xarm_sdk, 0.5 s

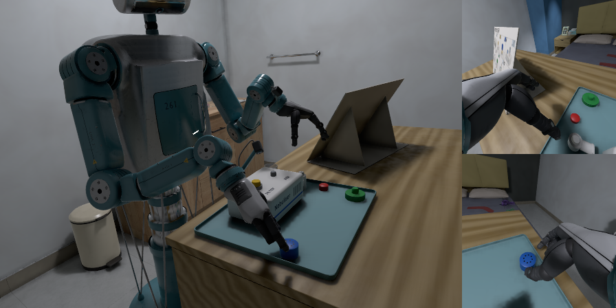R 558 -222 51, 42 32 -85, 60 -80 -1, 33, tips 15 14 124, 15 80 125, 6 43 74. L 487 182 137, 42 -27 -87, -54 -84 0, 96, tips 15 12 123, 21 -106 124, 4 -106 125. Base. Camera 783 -711 406, -53 79 -31, 84 53 -8
right.set_servo_cartesian([558.2, -221.8, 50.6, -179.6, -31.9, 36.9])
right.set_gripper_position(292)
right.move_thumb(14.9, 13.9, 124.0)
right.move_index(15.2, 80.3, 125.1)
right.move_middle(6.3, 43.4, 74.2)
left.set_servo_cartesian([487.2, 182.0, 137.1, 179.9, -29.9, -32.9])
left.set_gripper_position(850)
left.move_thumb(15.2, 11.9, 123.1)
left.move_index(21.2, -105.6, 124.2)
left.move_middle(4.1, -106.2, 125.3)
base.move(0.0, 0.0, 0.0)

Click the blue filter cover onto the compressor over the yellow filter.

right.set_servo_cartesian([570.1, -212.0, 25.1, -179.6, -31.8, 36.9])
right.set_gripper_position(293)
right.move_thumb(15.0, 13.7, 124.0)
right.move_index(15.0, 81.0, 125.1)
right.move_middle(6.3, 43.4, 74.1)
left.set_servo_cartesian([487.5, 182.0, 136.7, 179.9, -29.9, -32.9])
base.move(0.0, 0.1, 0.0)
